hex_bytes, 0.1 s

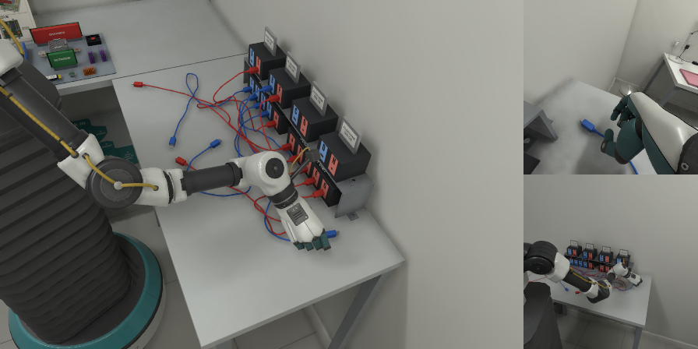R 178 794 515, 38 91 15, 44 -3 -90, 8, tips 17 30 106, 18 64 108, 6 43 75, -10 40 66, -22 39 60. Base. Camera 825, 4 75 66, 100 -6 0

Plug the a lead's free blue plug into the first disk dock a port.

8177E185C7FC80080EEA2800800800800800800800800800800800800800800800800800800
